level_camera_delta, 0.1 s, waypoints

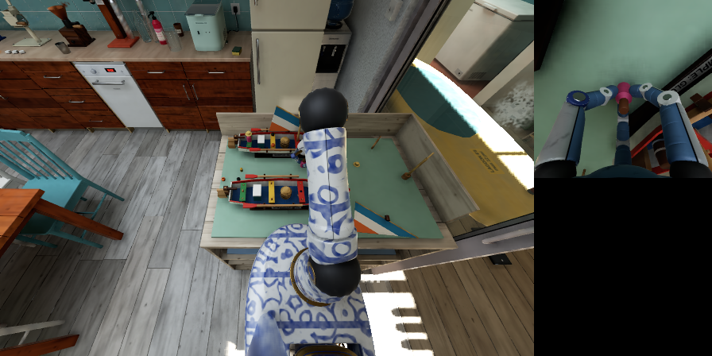R 180 692 541, 0 100 0, -17 0 99, 19, tips 0 -16 146, 16 10 146, -15 9 146. Base. Head 0 57. Camera 1593, 0 84 55, 100 0 0

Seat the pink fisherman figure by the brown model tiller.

R486447490500499501485t500508497i491495496m510494495 B500500500
